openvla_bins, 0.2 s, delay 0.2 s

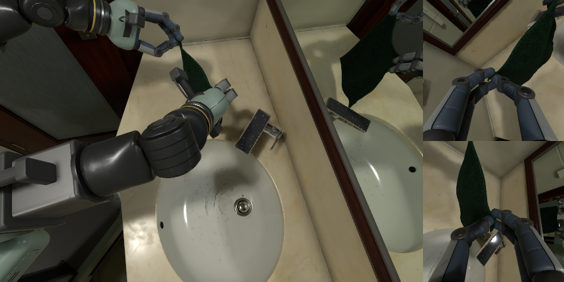R 16 -101 488, 27 -44 86, 77 -44 -47, 0, tips 0 -5 146, 12 4 147, -12 4 147. L -87 -236 528, 76 -3 65, -19 94 27, 0, tips 0 4 145, 12 -5 147, -12 2 145. Camera 1451, 6 -34 -94

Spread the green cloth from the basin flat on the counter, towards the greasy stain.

148 107 139 130 131 132 0 128 128 128 128 128 128 128 128 128 149 107 140 130 130 123 0 128 128 128 128 128 128 128 128 128
